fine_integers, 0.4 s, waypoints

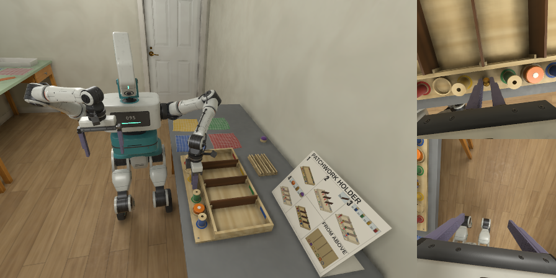R 430 -95 225, 0 0 -100, 0 -100 0, 128. L 505 294 29, 0 0 -100, 100 -4 0, 20. Base. Camera 1269 115 803, -81 25 -53, 25 97 7
43026,-9508,22508,-31412,4,4,12800,50486,29441,2900,-22617,-21794,8,1954,0,0,0

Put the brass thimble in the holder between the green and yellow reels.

43024,-9506,22510,-31412,4,3,12800,50473,29439,2531,-22622,-21790,4,1589,-10,0,2
